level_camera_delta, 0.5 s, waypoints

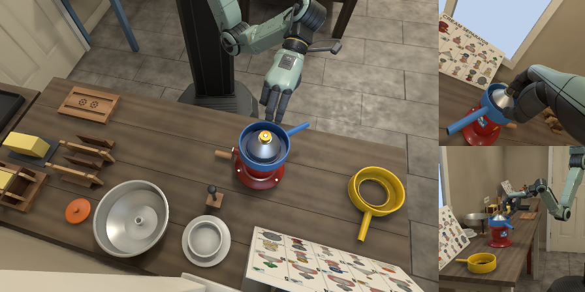R 128 610 418, -15 92 -36, -47 -38 -80, 33, tips 19 30 149, 31 83 150, 8 82 150, -13 49 79. Base. Camera 847, -6 88 46, 100 6 0

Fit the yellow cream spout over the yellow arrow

R568481469501469502499t500500500i500500500m500500500r500500499 B500500500
